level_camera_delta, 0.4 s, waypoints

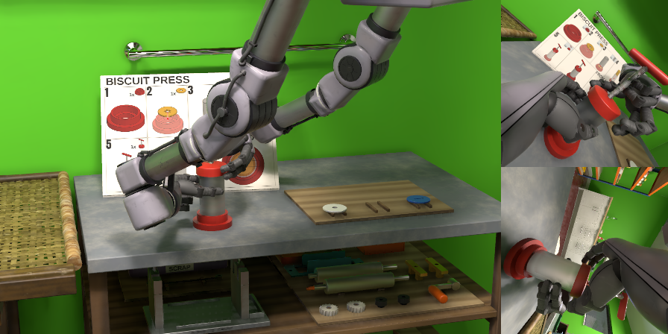R -81 463 1684, -71 37 -60, 65 1 -76, 76, tips 15 1 124, 25 92 125, 5 92 126, -11 40 66, -27 38 60. L -92 506 1679, 82 17 55, 55 0 -83, 47, tips 15 -13 125, 23 -75 126, 5 -75 125, -12 -43 56, -28 -40 51. Base. Camera 1349, 0 27 96, 100 1 0

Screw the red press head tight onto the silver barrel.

R501499500500500500495t500504500i500495500m500497500r500500498l500500500 L501500500499501501486t506452483i498525493m500525490r500500500l500501501 B500500500
